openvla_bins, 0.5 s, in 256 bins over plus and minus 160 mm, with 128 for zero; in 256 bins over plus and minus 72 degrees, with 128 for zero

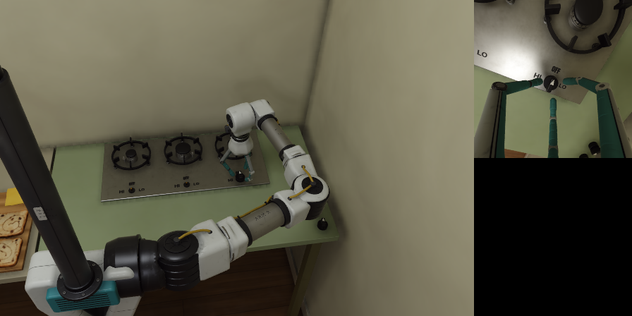R 18 56 1549, 3 64 77, 100 -7 2, 50, tips 0 -32 199, 27 15 199, -26 16 199. Base. Camera 1227, 3 -67 -74

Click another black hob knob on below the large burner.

209 152 87 139 133 116 73 128 128 128 128 128 128 128 128 128 128 128 128
